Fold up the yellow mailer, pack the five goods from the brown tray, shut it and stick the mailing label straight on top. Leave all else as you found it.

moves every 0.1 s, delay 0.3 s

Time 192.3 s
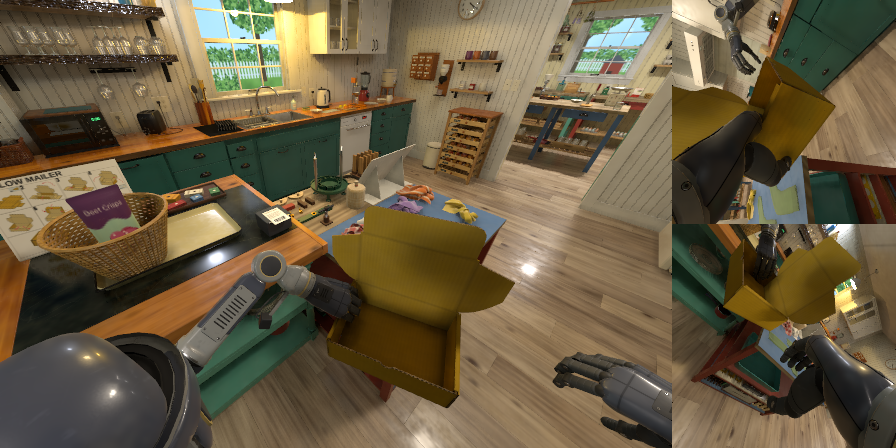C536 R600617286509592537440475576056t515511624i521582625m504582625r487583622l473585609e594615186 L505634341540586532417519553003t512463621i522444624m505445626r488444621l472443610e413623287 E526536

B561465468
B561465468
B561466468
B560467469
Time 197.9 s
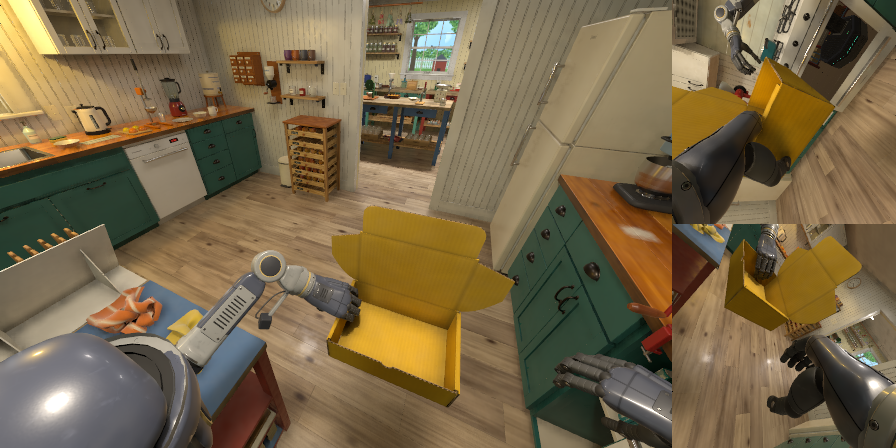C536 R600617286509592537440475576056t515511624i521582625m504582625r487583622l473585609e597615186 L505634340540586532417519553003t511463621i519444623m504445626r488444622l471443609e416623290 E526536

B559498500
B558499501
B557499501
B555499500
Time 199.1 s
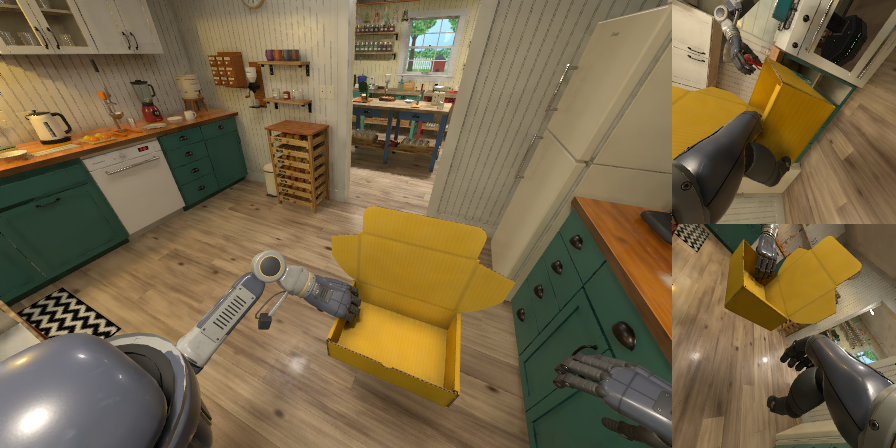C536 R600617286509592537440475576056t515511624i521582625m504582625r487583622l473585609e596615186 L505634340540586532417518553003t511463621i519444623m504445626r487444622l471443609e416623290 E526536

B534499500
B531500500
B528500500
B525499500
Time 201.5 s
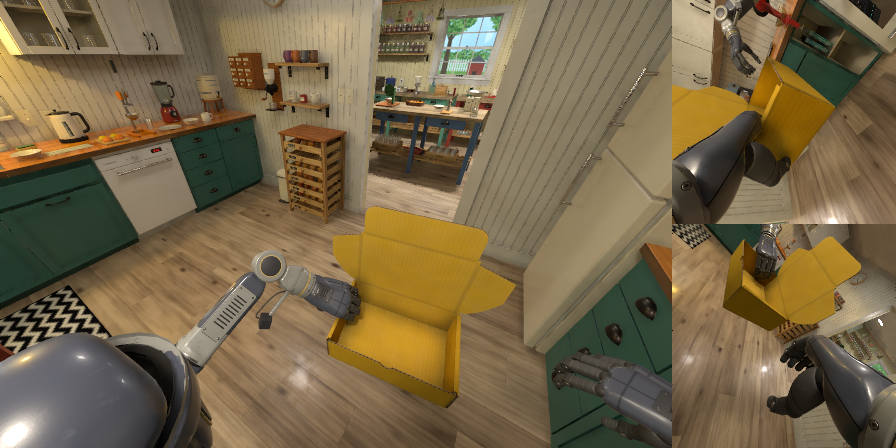C536 R600617287509592537440475576056t515511624i521582625m504582625r487583622l473585609e595615184 L505634341540586532417518553003t510463621i519444623m504445626r488445622l471442610e416623290 E526536

B558495538
B559495538
B561495539
B562495540
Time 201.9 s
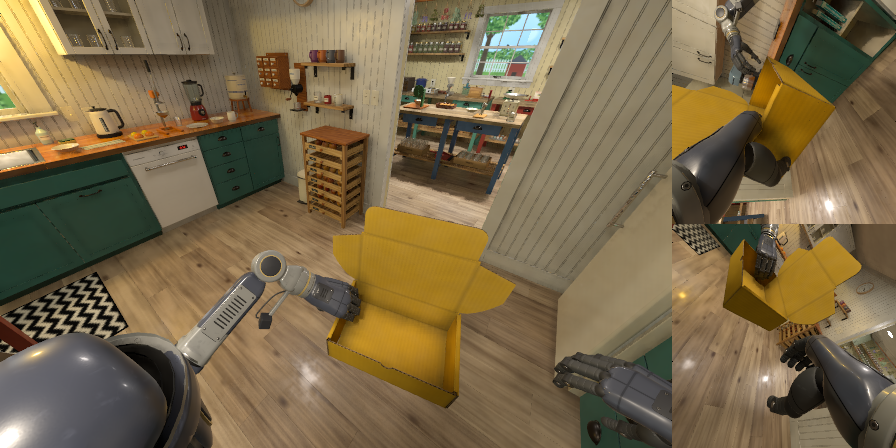C536 R600617286509592537440475576056t515511624i521582625m504582625r487583622l473585609e597615187 L505634341540586532417518553003t510463621i519444623m504445626r488445622l471442610e416623291 E526536

B562494540
Li501512495r500505498 B561494539
B559495538
B558496537
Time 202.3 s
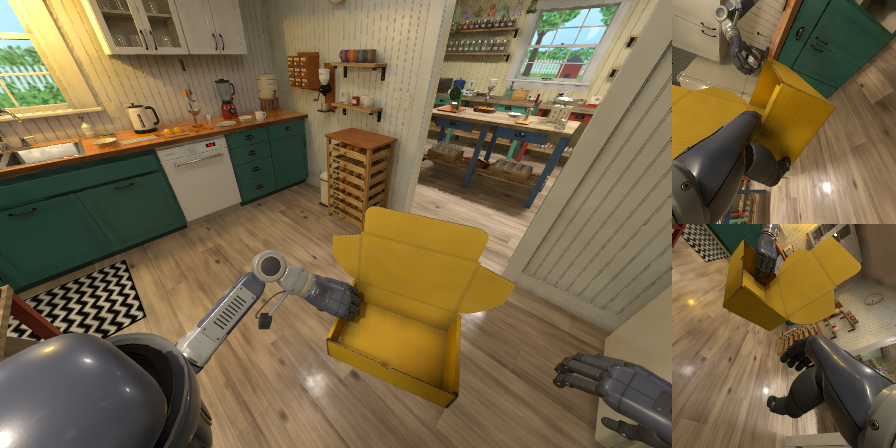C536 R600617286509592537440475576056t515511624i521582625m504582625r487583622l473585609e597615187 L505634341540586532417518553003t510463621i519444623m504445626r488445622l471442610e416623290 E526536

B556495536
B553495534
B550495532
B547496530
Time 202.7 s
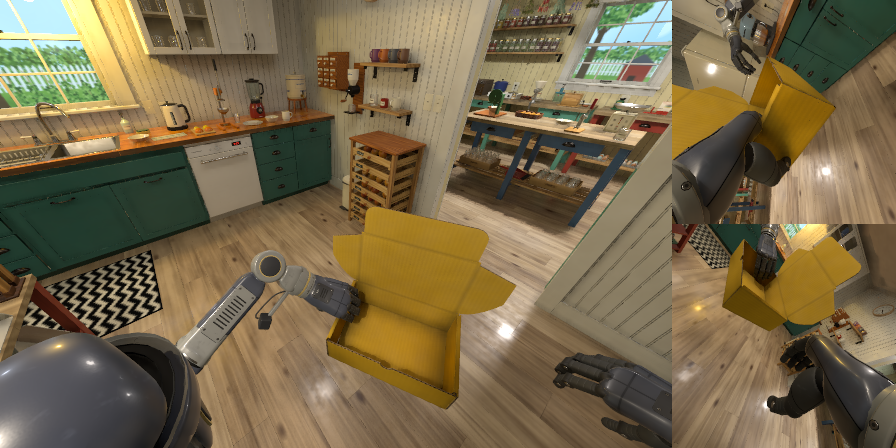C536 R600617286509592537440475576056t515511624i521582625m504582625r487583622l473585609e594615182 L505634340540586532417518553003t511463621i521444624m504445626r487445622l471442610e415623289 E526536

B542496527
Lt502479491i499511495 B538496524
B533496522
B528497519
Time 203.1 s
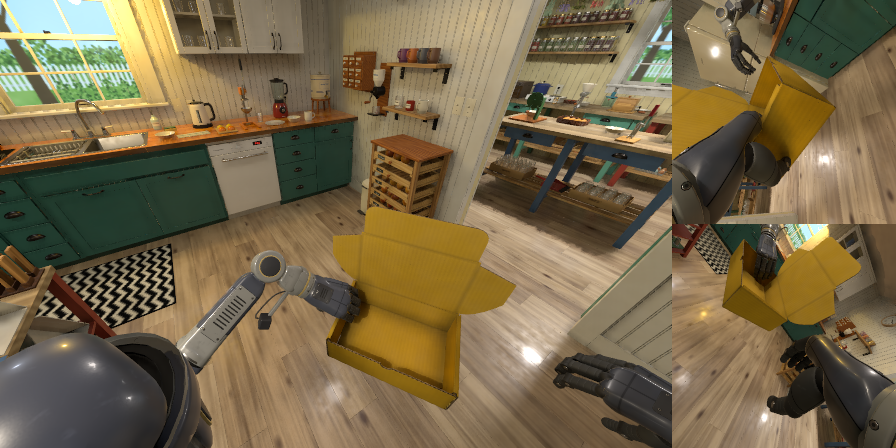C536 R600617286509592537440475576056t515511624i521582625m504582625r487583622l473585609e594615183 L505634340540586532417518553003t511463621i521444624m504445626r487445622l471442610e415623289 E526536

B523498515
B518498511
B512499507
B506499504
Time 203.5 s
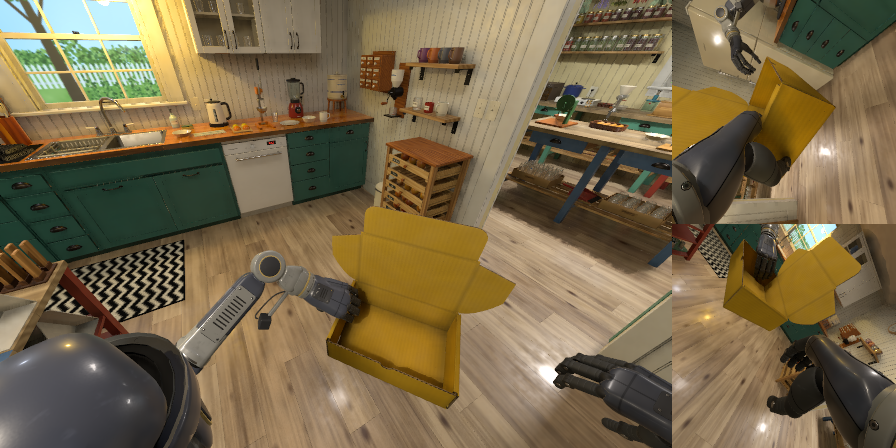C536 R600617286509592537440475576056t515511624i521582625m504582625r487583622l473585609e596615186 L505634340540586532417518553003t511463621i521444624m504445626r487445622l471443610e416623290 E526536

hold
hold
hold
hold
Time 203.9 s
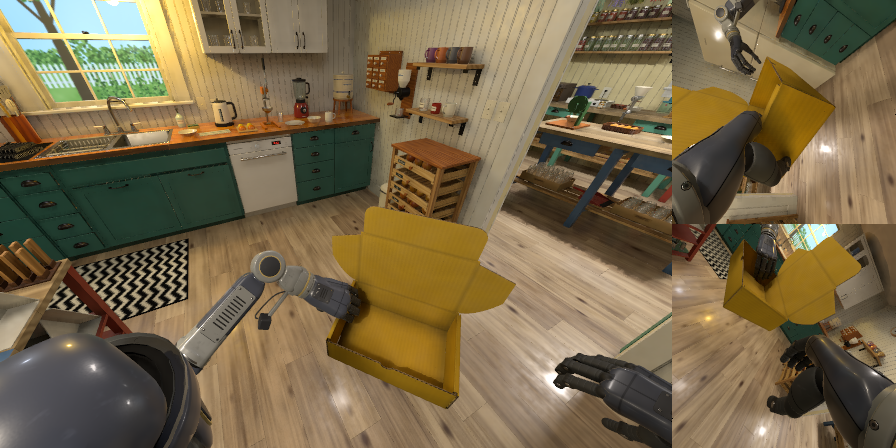C536 R600616286509592537440475576056t515511624i521582625m504582625r487583622l473585609e596615186 L505634340540586532417519553003t511463621i521444624m504445626r487445622l471443610e416623289 E526536

hold
B501500501
Lr501506497 B504501504
B509502507
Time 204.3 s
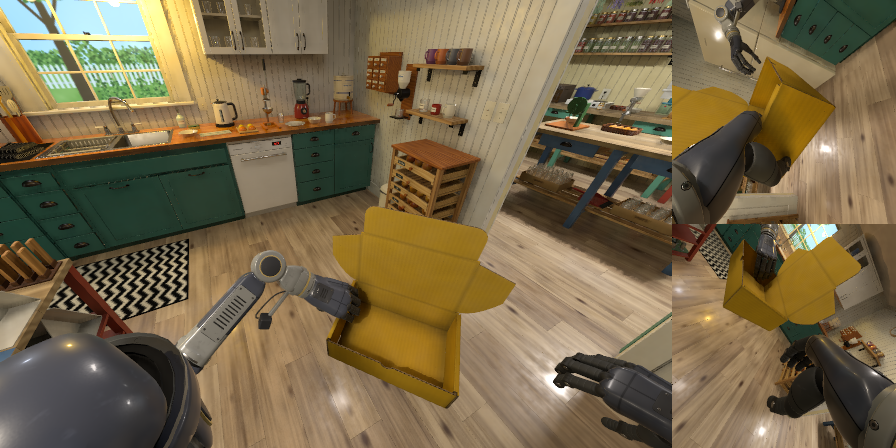C536 R600617286509592537440475576056t515511624i521582625m504582625r487583622l473585609e597615187 L505634341540586532417519553003t511463621i521444624m504445626r487445622l471443610e416623290 E526536

B515503511
B520504515
B524505519
B528506522
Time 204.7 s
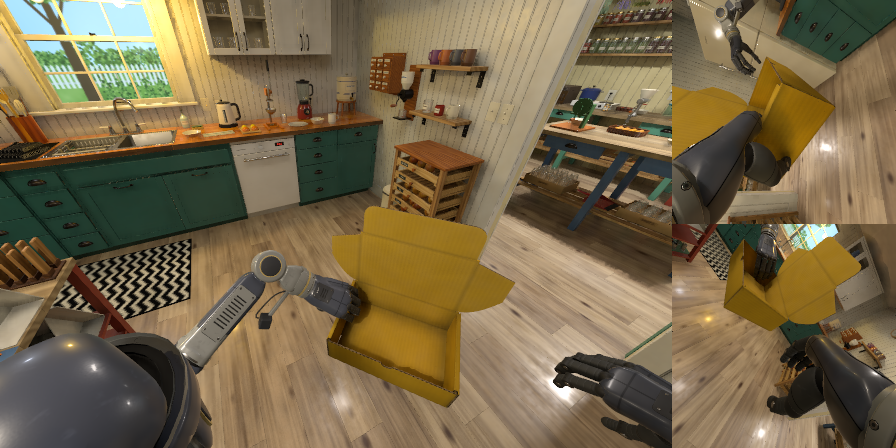C535 R600616287509592538440475576056t515511624i521582625m504582625r487583622l473585609e597615187 L505634341540586532417518553003t511463621i521444624m504445626r487445622l471443610e416623291 E526536

B532507526
B536509529
B540510532
B544510535
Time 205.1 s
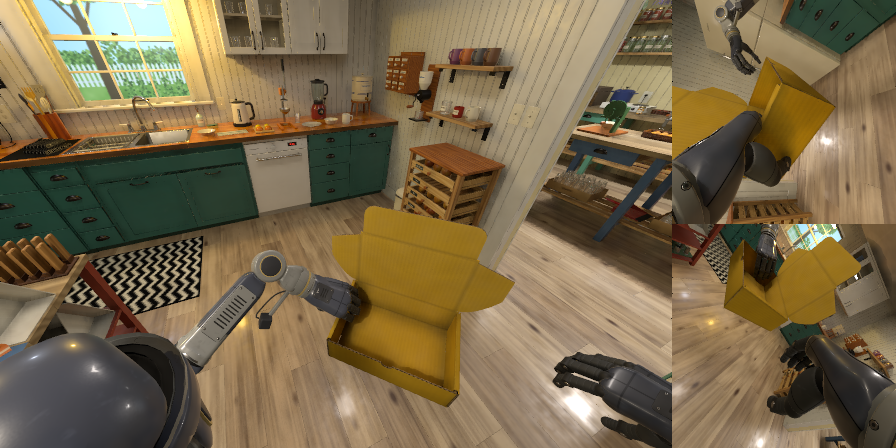C536 R600617287509592537440475576056t515511624i521582625m504582625r487583622l473585609e596615184 L505634341540586532417518553003t511463621i521444624m504445626r487445622l471443610e416623290 E526536

B547511538
B550512540
B553513542
B556513544
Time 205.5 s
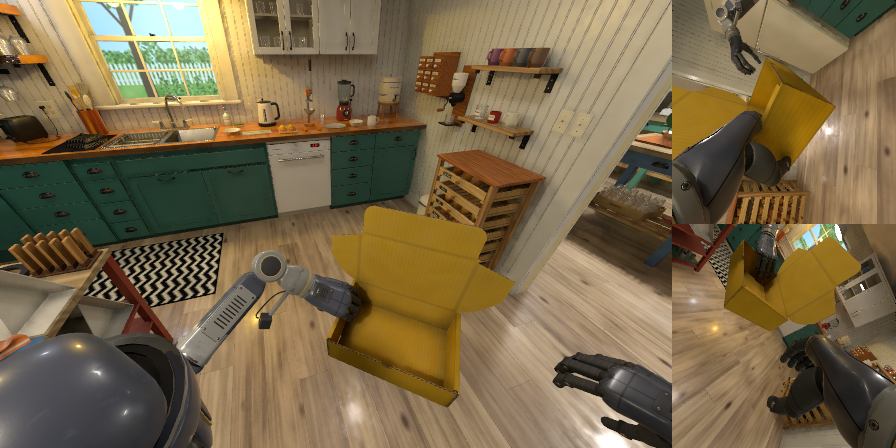C536 R600617287509592537440475576056t515511624i521582625m504582625r487583622l473585609e597615187 L505634341540586532417518553003t511463621i521444624m504445626r487445622l471443610e416623291 E526536

B557514546
B559514547
B560515548
B561515549
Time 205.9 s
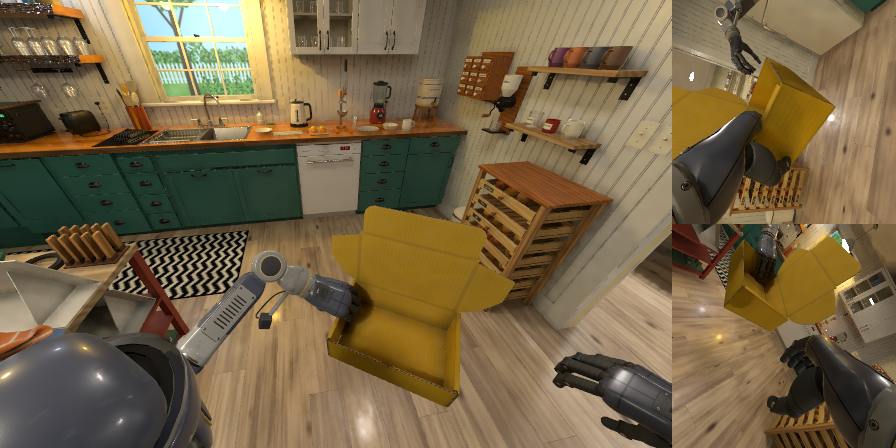C536 R600617286509592537440475576056t515511624i521582625m504582625r487583622l473585609e596615187 L505634341540586532417518553003t511463621i521444624m504445626r487445622l471443610e416623291 E526536

B562515550
B562515550
B562516549
B561515549
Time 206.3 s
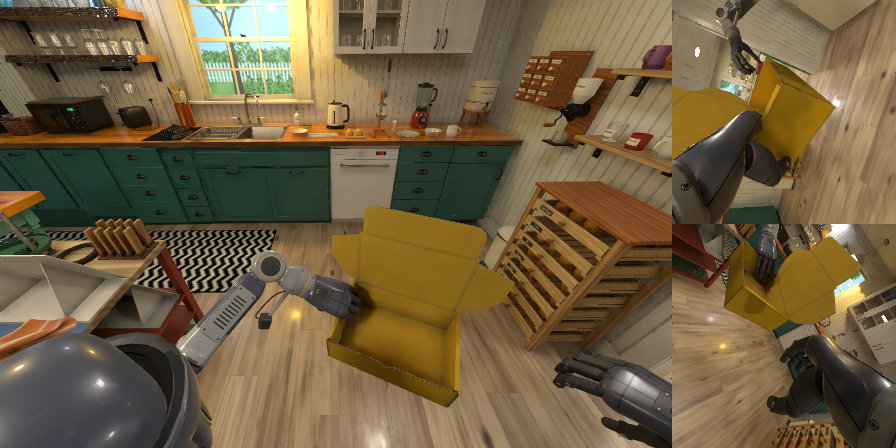C536 R600617286509592537440475576056t515511624i521582625m504582625r487583622l473585609e596615187 L505634341540586532417518553003t511463621i521444624m504445626r487445622l471443610e416623290 E526536

B560515548
B559515547
B558514546
B556513545
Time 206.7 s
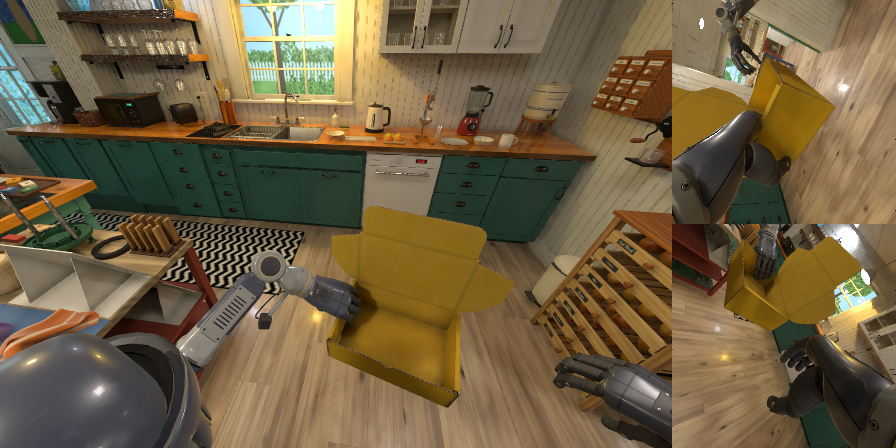C536 R600617286509592537440475576056t515511624i521582625m504582625r487583622l473585609e596615186 L505634340540586532417518553003t511463621i521444624m504445626r487445622l471443610e416623290 E526536

B553513543
B550512540
B547511538
B544510535
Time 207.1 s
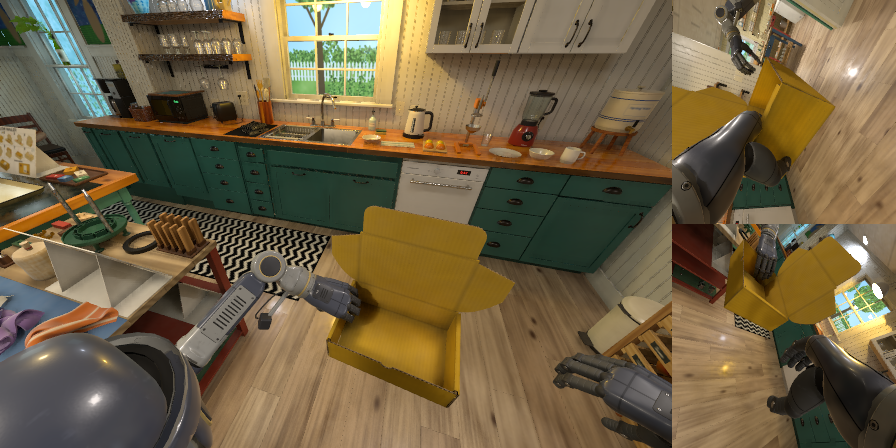C536 R600617286509592537440475576056t515511624i521582625m504582625r487583622l473585609e595615181 L505634340540586532417518553003t511463621i521444624m504445626r487445622l471443610e416623288 E526536

B541509532
B537509529
B533508526
B529506523
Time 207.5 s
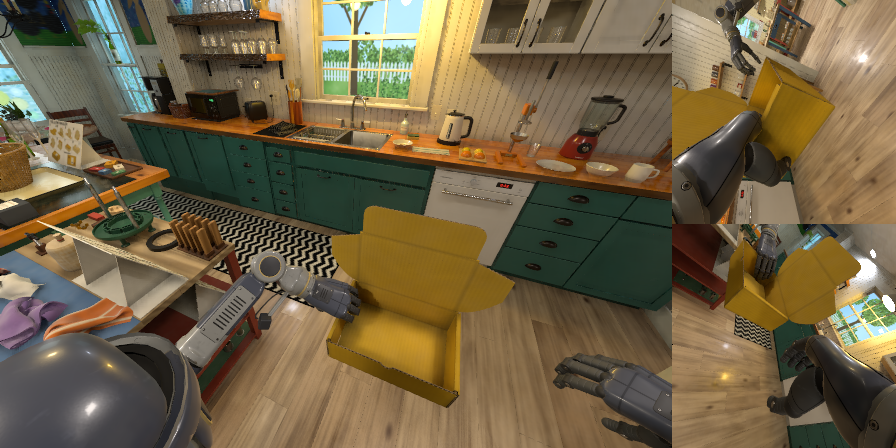C536 R600616286509592537440475576056t515511624i521582625m504582625r487583622l473585609e596615186 L505634340540586532417519553003t511463621i521444624m504445626r487445622l471443610e416623290 E526536

B524505520
B519504516
B515503512
B510502508
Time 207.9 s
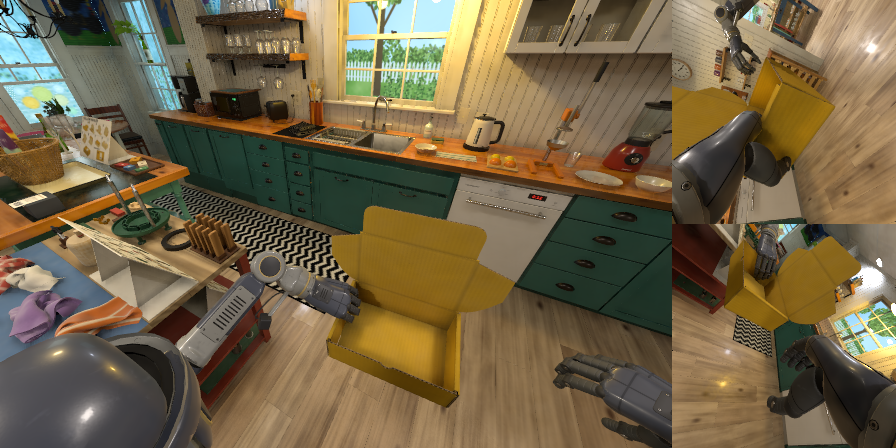C536 R600617286509592537440475576056t515511624i521582625m504582625r487583622l473585609e596615186 L505634340540586532417519553003t511463621i521444624m504445626r487445622l471443610e416623289 E526536

B505501504
B503500501
B504500501
B508499502
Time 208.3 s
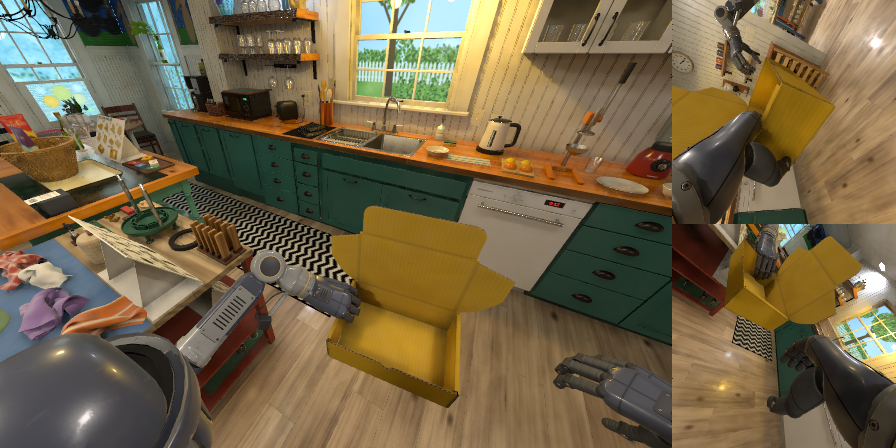C536 R600617286509592537440475576056t515511624i521582625m504582625r487583622l473585609e596615186 L505634340540586532417519553003t511463621i521444624m504445626r487445622l471443610e416623289 E526536

B513498504
B517498506
B521498507
B525497508
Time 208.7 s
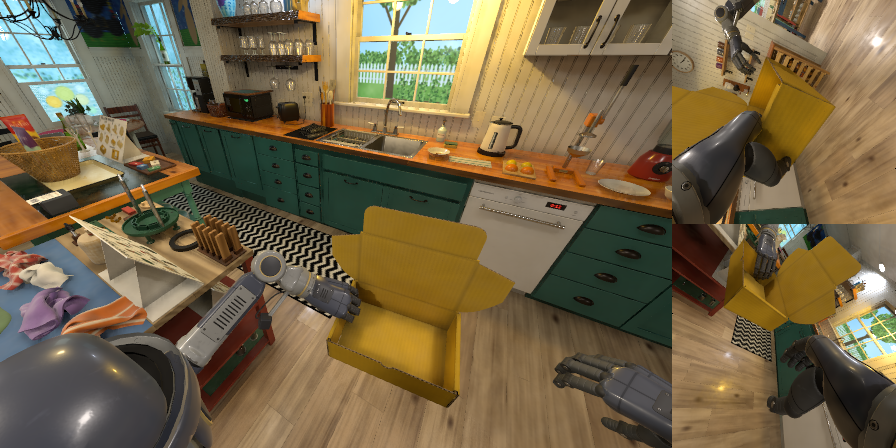C536 R600616287509592538440475576056t515511624i521582625m504582625r487583622l473585609e597615188 L505634341540586532417519553003t511463621i521444624m504445626r487445622l471443610e417623291 E526536

B529496509
B533496511
B537496512
B540495513
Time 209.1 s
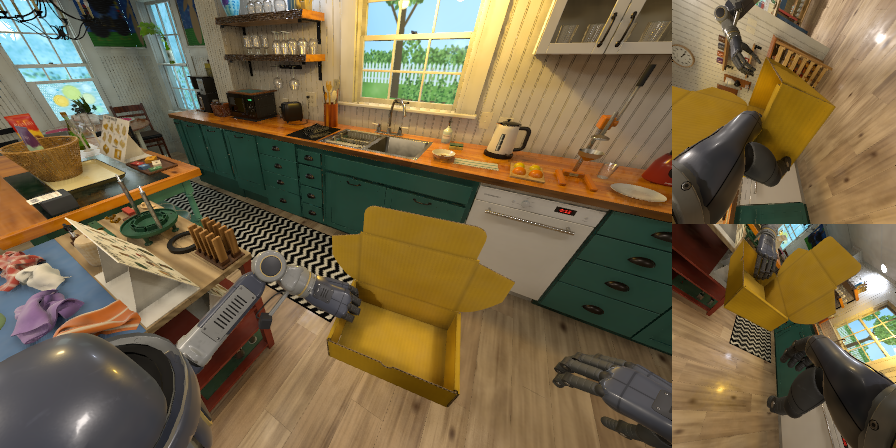C536 R600616287509592537440475576056t515511624i521582625m504582625r487583622l473585609e597615187 L505634341540586532417519553003t511463621i521444624m504445626r487445622l471443610e417623291 E526536

B543495514
B546495515
B549494516
B552494517
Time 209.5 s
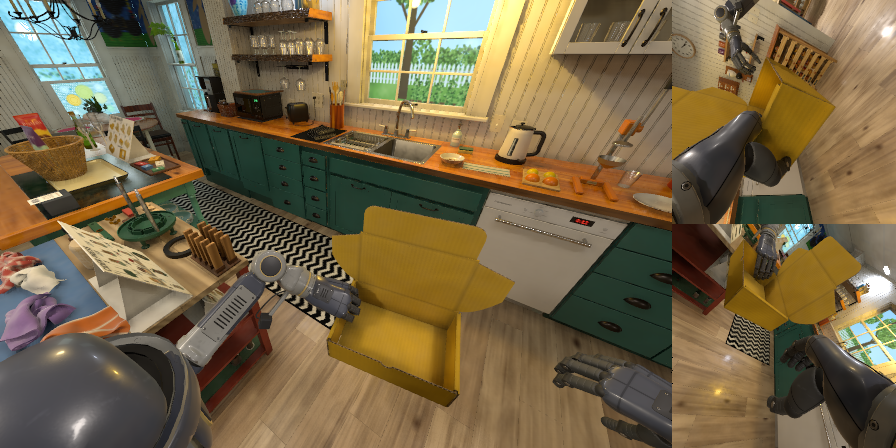C536 R600617286509592537440475576056t515511624i521582625m504582625r487583622l473585609e597615187 L505634341540586532417518553003t511463621i521444624m504445626r487445622l471443610e416623291 E526536

B554494518
B556493518
B558493519
B560493519
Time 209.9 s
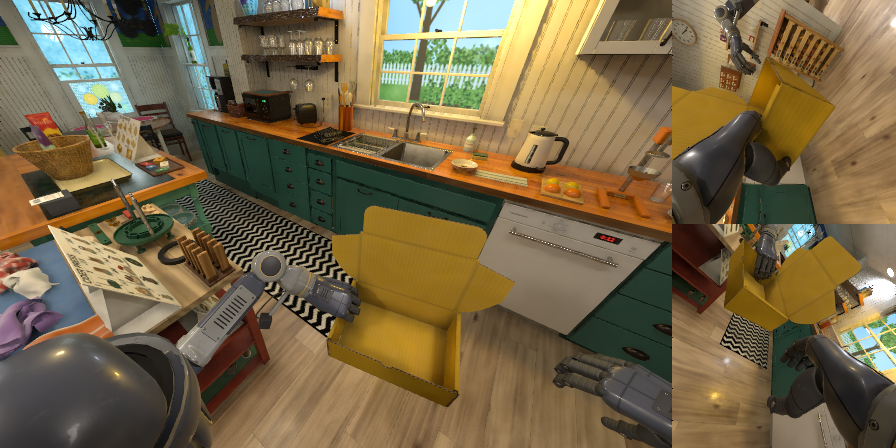C536 R600617287509592537440475576056t515511624i521582625m504582625r487583622l473585609e597615187 L505634341540586532417518553003t511463621i521444624m504445626r487445622l471443610e416623291 E526536

B561493520
B562493520
B562493520
B563493520
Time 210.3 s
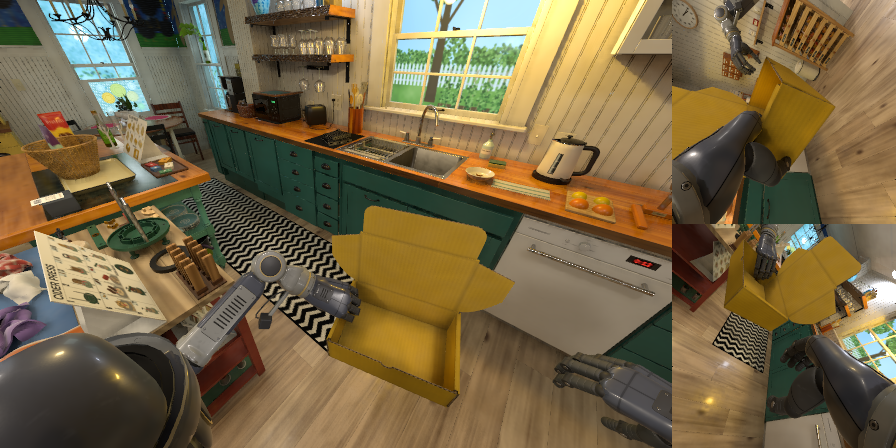C536 R600617286509592537440475576056t515511624i521582625m504582625r487583622l473585609e597615187 L505634341540586532417518553003t511463621i521444624m504445626r487445622l471443610e416623291 E526536

B563493521
B563493521
B562493520
B561493520
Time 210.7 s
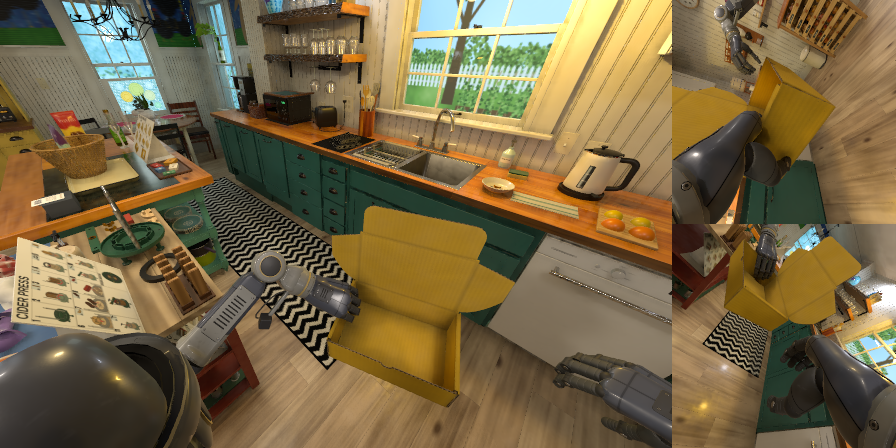C536 R600617286509592537440475576056t515511624i521582625m504582625r487583622l473585609e597615187 L505634341540586532417518553003t511463621i521444624m504445626r487445622l471443610e416623290 E526536

B560493520
B559494519
B557494518
B555494518
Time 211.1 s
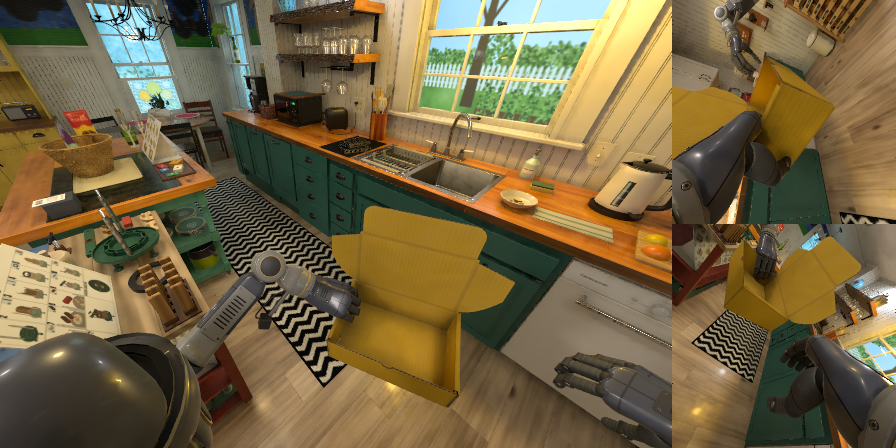C536 R600617286509592537440475576056t515511624i521582625m504582625r487583622l473585609e596615186 L505634340540586532417518553003t511463621i521444624m504445626r487445622l471443610e416623290 E526536

B553494518
B551494517
B548494515
B545494514
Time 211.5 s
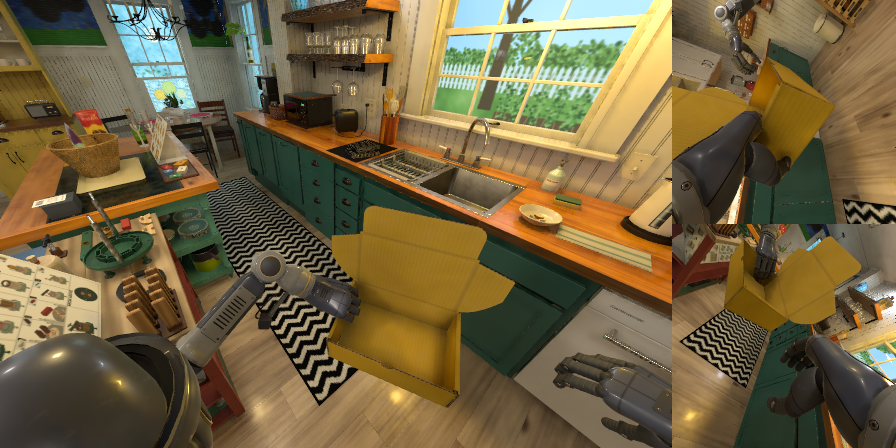C536 R600617286509592537440475576056t515511624i521582625m504582625r487583622l473585609e596615186 L505634340540586532417518553003t511463621i521444624m504445626r487445622l471443610e416623290 E526536

B542495514
B538496513
B534496511
B531496510
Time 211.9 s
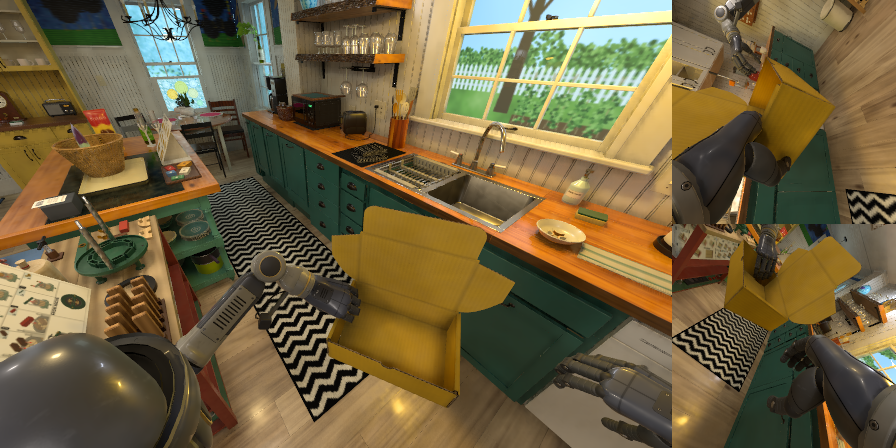C536 R600617286509592537440475576056t515511624i521582625m504582625r487583622l473585609e595615184 L505634340540586532417518553003t511463621i521444624m504445626r487445622l471443610e415623288 E526536

B528496509
B523497508
B519498506
B515498505
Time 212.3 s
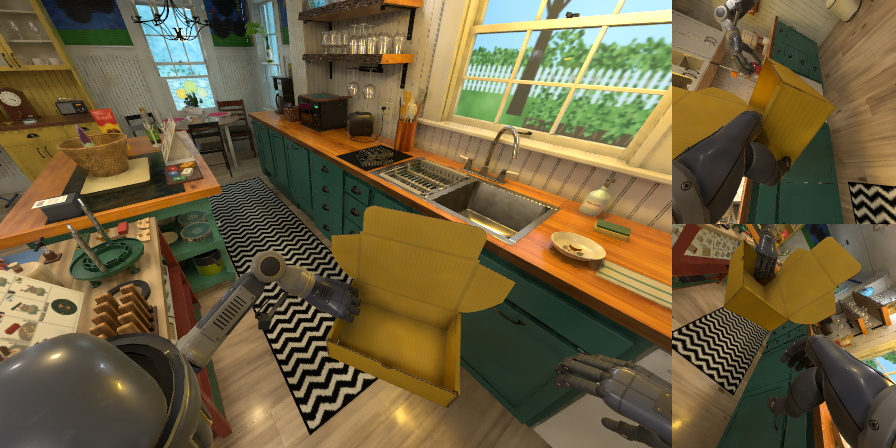C536 R600616286509592537440475576056t515511624i521582625m504582625r487583622l473585609e596615186 L505634340540586532417519553003t511463621i521444624m504445626r487445622l471443610e416623290 E526536

B511499503
Lt503479492r501507497 B506499502
hold
R499499498 B503500502
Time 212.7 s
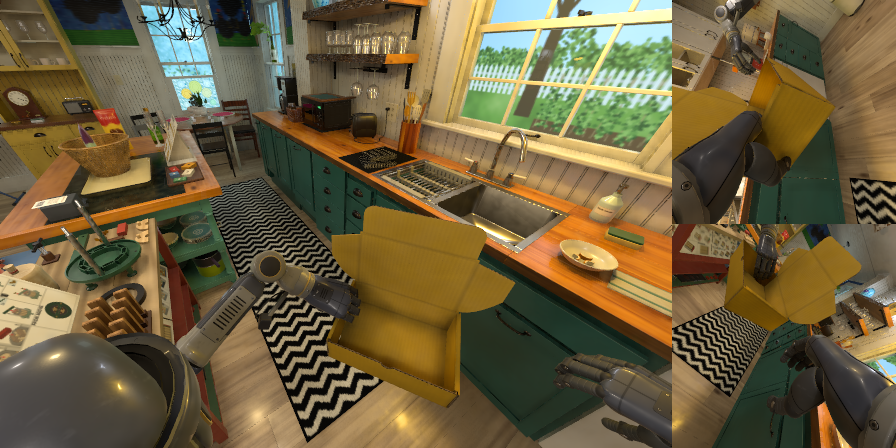C536 R600617286509592537440475576056t515511624i521582625m504582625r487583622l473585609e596615186 L505634340540586532417518553003t511463621i521444624m504445626r487445622l471443610e416623290 E526536

B507500503
B511499506
B515499508
B520499510
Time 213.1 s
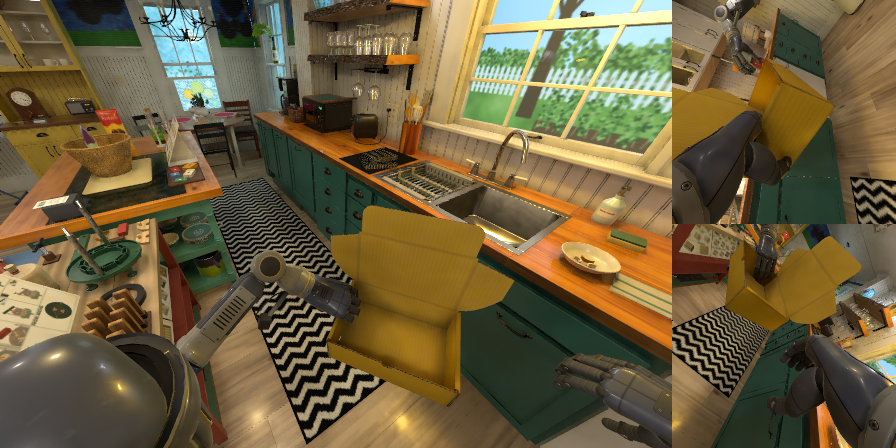C536 R600616286509592538440475576056t515511624i521582625m504582625r487583622l473585609e596615187 L505634341540586532417518553004t512463622i521444624m504446626r488446622l471443610e416623291 E526536

B525499512
B528499515
B532499517
B536499518
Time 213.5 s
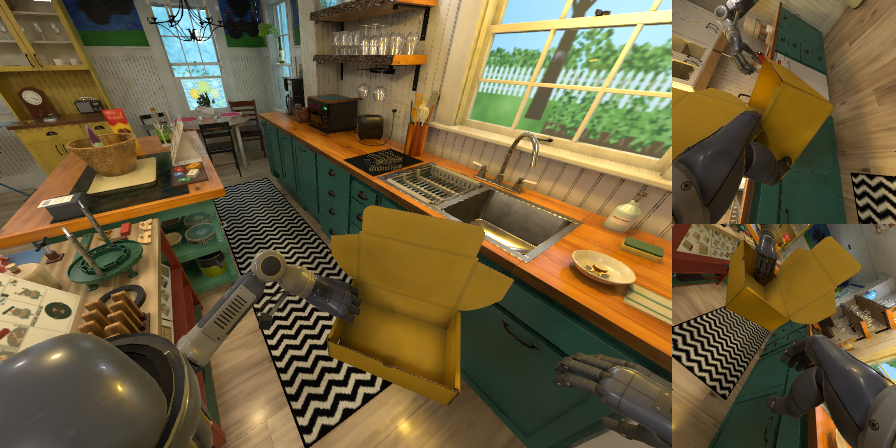C536 R600616287509592537440475576056t515511624i521582625m504582625r487583622l473585609e597615187 L505634341540586532417518553004t512463622i521444624m504446626r488446622l471443610e416623291 E526536

B539499520
B542499522
B546499524
B549499525
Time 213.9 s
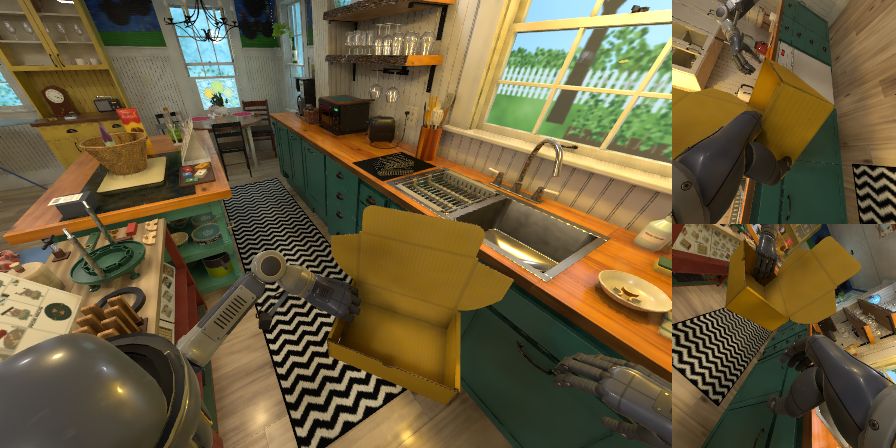C536 R600617286509592537440475576056t515511624i521582625m504582625r487583622l473585609e597615187 L505634341540586532417518553004t512463622i521444624m504446626r488446622l471443610e416623291 E526536

B551498527
B554498528
Lt501479491 B556499529
B558499530
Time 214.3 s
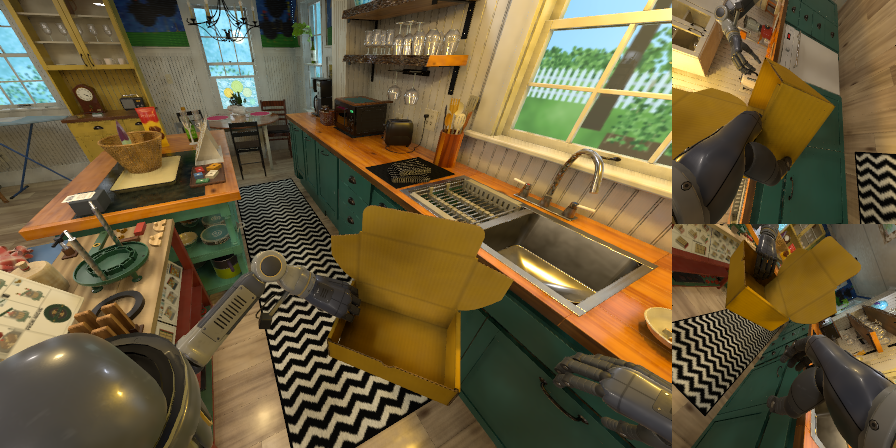C536 R600617286509592537440475576056t515511624i521582625m504582625r487583622l473585609e597615187 L505634341540586532417518553004t512463622i521444624m504446626r488446622l471443610e416623291 E526536

B560498531
B561498531
B561499532
B562499532
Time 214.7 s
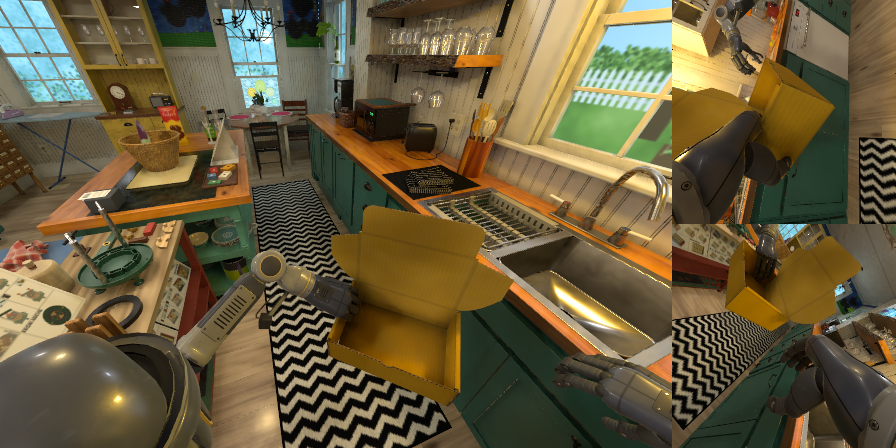C536 R600617286509592537440475576056t515511624i521582625m504582625r487583622l473585609e594615183 L505634341540586532417518553004t511463622i521444624m504446626r488446622l471443610e415623289 E526536

B564500532
B565500532
B564499533
B562499533
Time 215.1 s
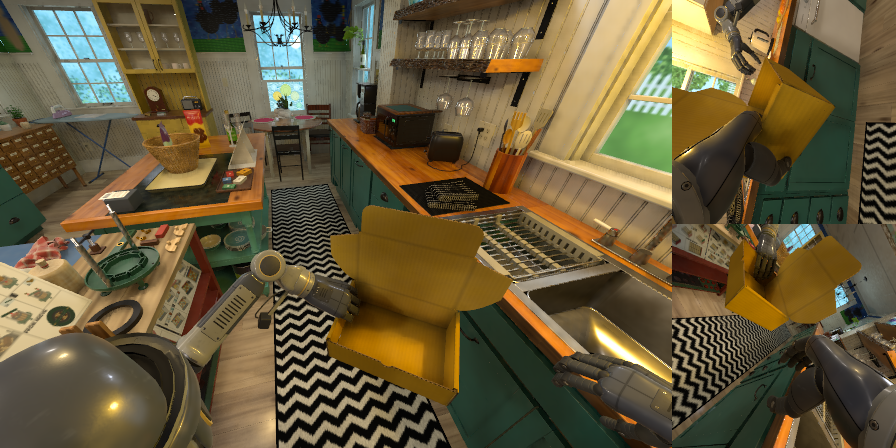C534 R599616290509592539440474576056t515511624i521582625m504582625r487583622l473585609e595616196 L503632345539585534417517553004t511463622i521444624m504446626r488446622l471443610e413624299 E526536

B560498532
B558497531
B557497530
B557500531
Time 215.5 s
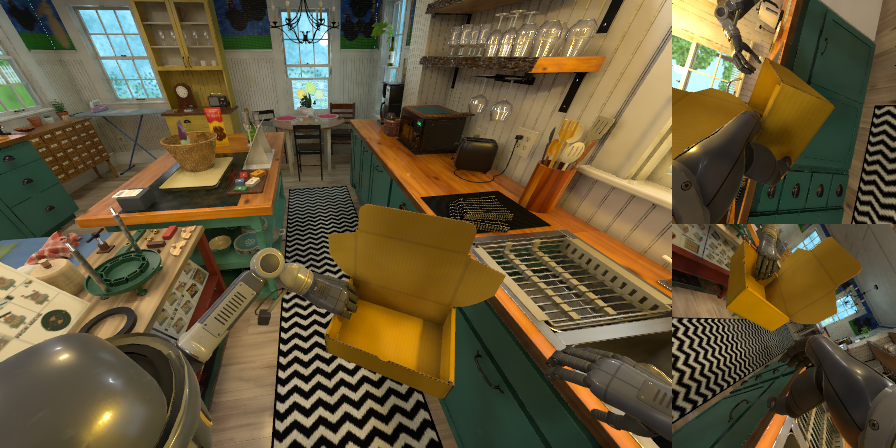C535 R598617290509593537440476576056t515511624i521582625m504582625r487583622l473585609e595615187 L503634344540586532417519553004t511463622i521444624m504446626r488446622l471443610e414623292 E526536

B555500529
B553499527
B550498525
B546498523
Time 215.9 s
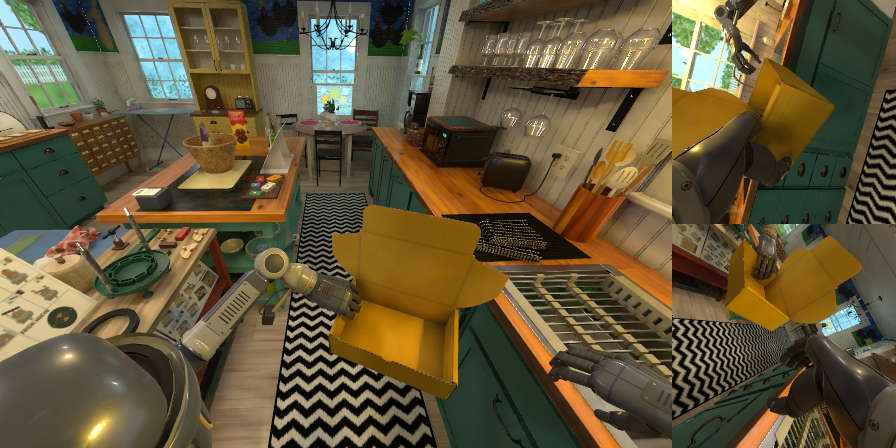C535 R603617292510592538440475576056t515511624i521582625m504582625r487583622l473585609e603616196 L508634346540586532417519553004t511463622i521444624m504446626r488446622l471443610e422623300 E526536

B542498522
B540499518
B539500516
B534500517
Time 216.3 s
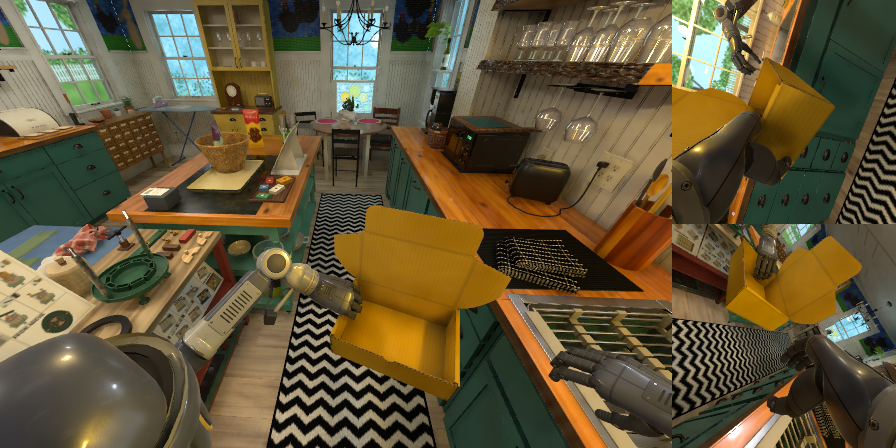C535 R601618291509592537440475576056t515511624i521582625m504582625r487583622l473585609e598616194 L506634345539586532417518553004t511463622i521444624m504446626r488446622l471443610e417624298 E526536

B529499516
B524499514
B519499512
B515499509
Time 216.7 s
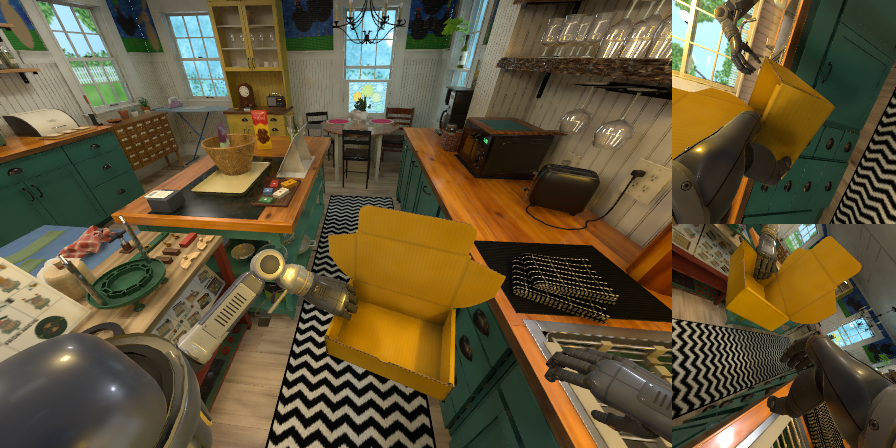C535 R598617290509592537440475576056t515511624i521582625m504582625r487583622l473585609e595616190 L503635344540586532417519553004t511463622i521444624m504446626r488446622l471443610e414624293 E526536

B512499506
B508499504
hold
B504500504
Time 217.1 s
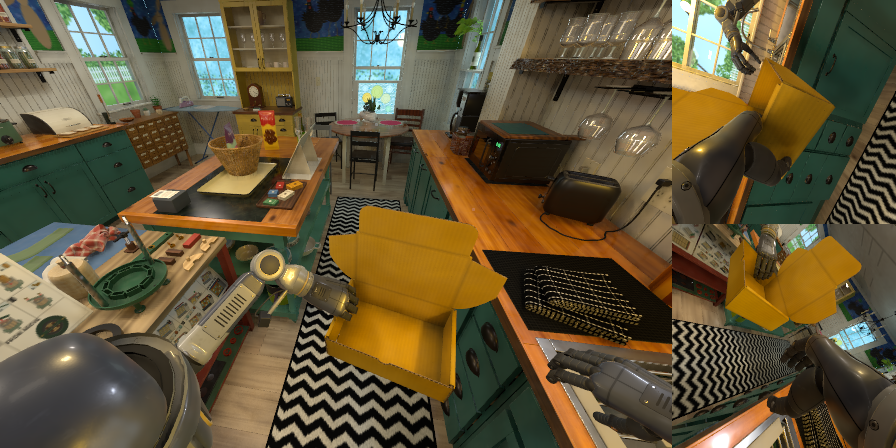C535 R598617290509592538440475576056t515511624i521582625m504582625r487583622l473585609e595616192 L503634344540586532417518553004t511463622i521444624m504446626r488446622l471443610e414624294 E526536

B509498508
B515495514
B522493520
B528492525
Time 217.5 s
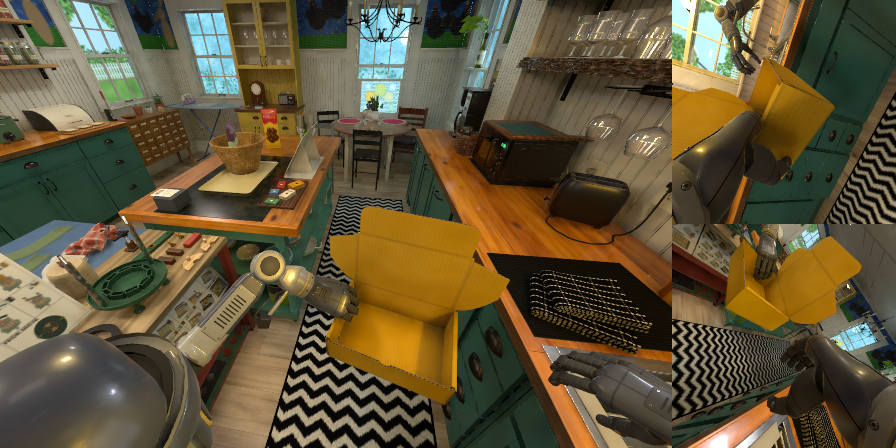C535 R599617288509592538440475576056t515511624i521582625m504582625r487583622l473585609e596617189 L504634342540586532417519553004t511463622i521444624m504446626r488446622l471443610e416625292 E526536

B533490530
B537488535
B542487540
B547486545
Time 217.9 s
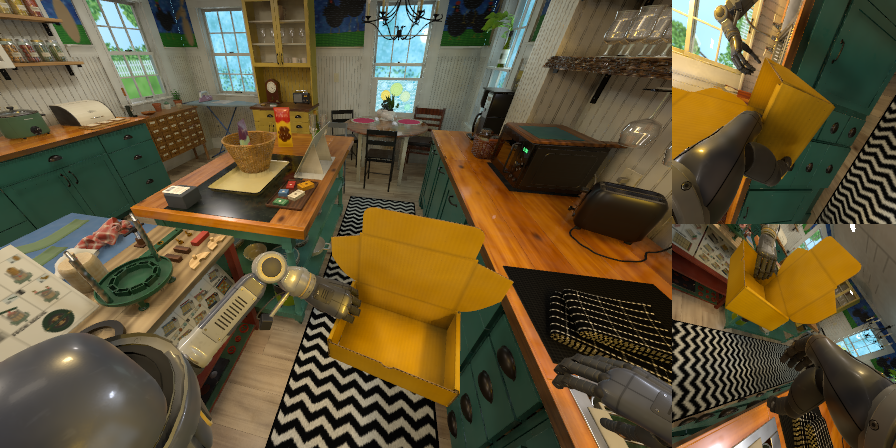C536 R600617286509592537440475576056t515511624i521582625m504582625r487583622l473585609e594617184 L505635341540586532417518553004t511463622i521444624m504446626r488446622l471443610e416625289 E526536

B551486549
B555485551
B558484554
B560483556
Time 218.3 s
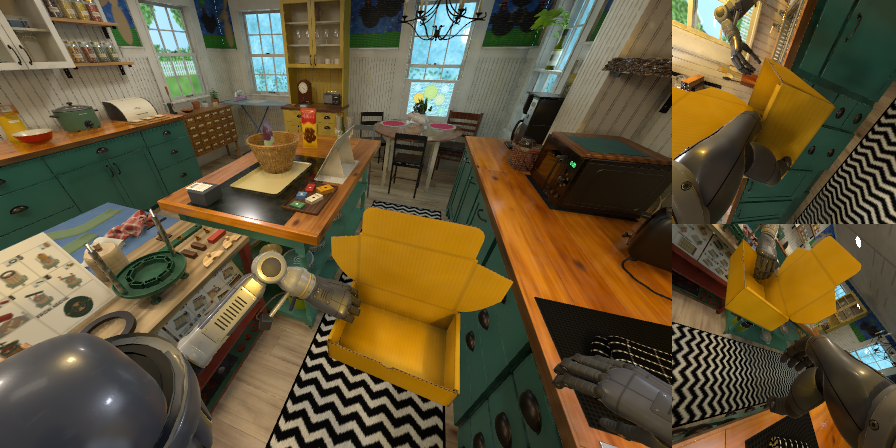C536 R600617287509592538440475576056t515511624i521582625m504582625r487583622l473585609e593617183 L505635341540586532417518553004t511463622i521444624m504446626r488446622l471443610e416625290 E526536

B561483557
B562483558
B562483558
B562484557
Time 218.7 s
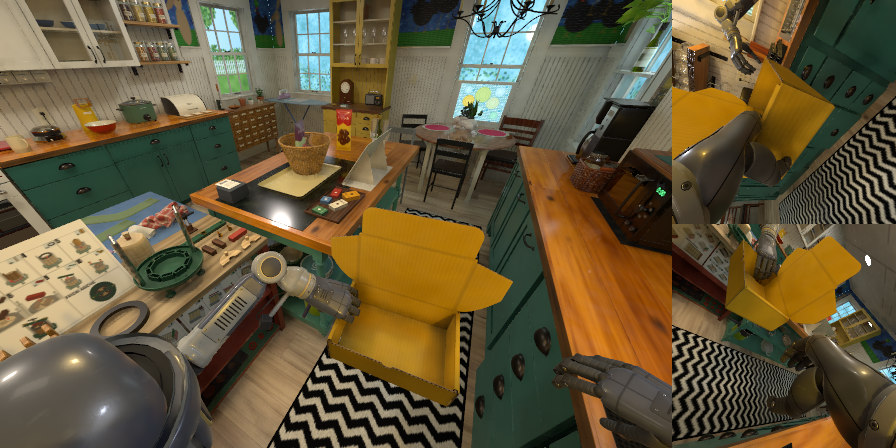C536 R600618286509592537440475576056t515511624i521582625m504582625r487583622l473585609e596617187 L505635341540586532417518553004t511463622i521444624m504446626r488446622l471443610e416625290 E526536

B560484555
B558484554
B555485551
B551486548
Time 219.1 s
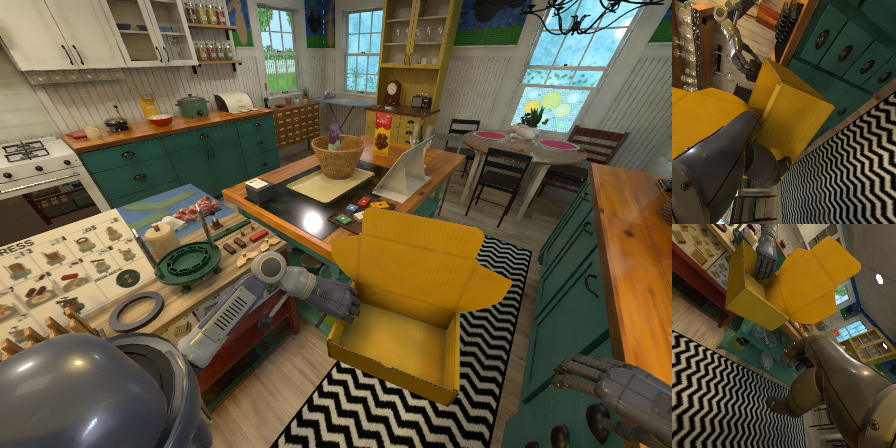C536 R600618286509592537440475576056t515511624i521582625m504582625r487583622l473585609e596617186 L505635341540586532417518553004t511463622i521444624m504446626r488446622l471443610e416625290 E526536

B547486544
B542487540
B537489535
B532491530
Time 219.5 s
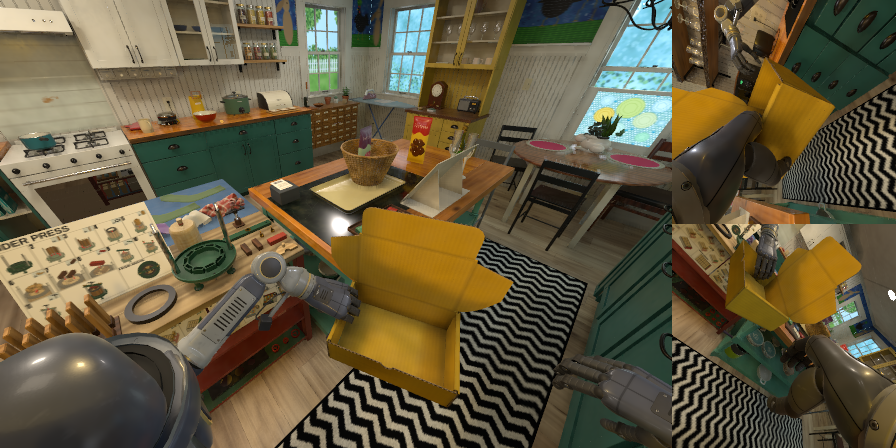C536 R600618286509592537440475576056t515511624i521582625m504582625r487583622l473585609e593617182 L505635340540586532417518553004t511463622i521444624m504446626r488446622l471443610e415625289 E526536

B526492524
B520494519
B514496513
B507498506
